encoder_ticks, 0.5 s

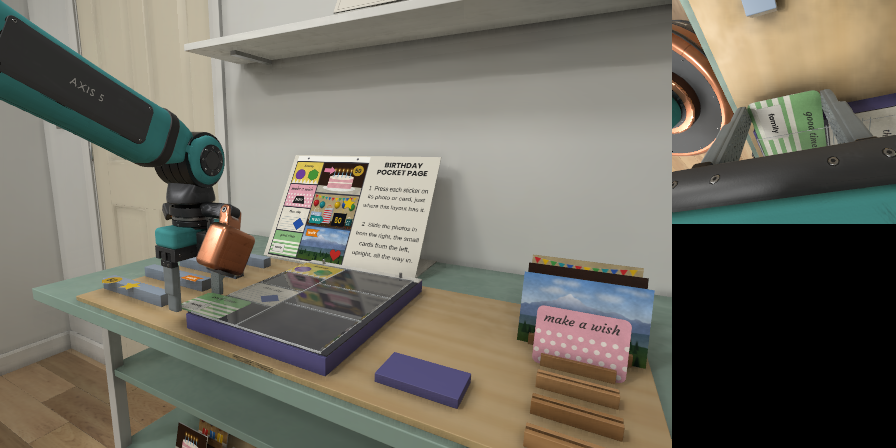R joints 9 -7 122 1 65 97, 544 -76 46, 0 2 -100, 96 -28 0, 76. Camera -8 -464 288, 95 26 -19, 26 -97 0
2155,1964,3433,2061,2793,3147,76

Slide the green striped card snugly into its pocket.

2165,1963,3434,2051,2792,3140,73
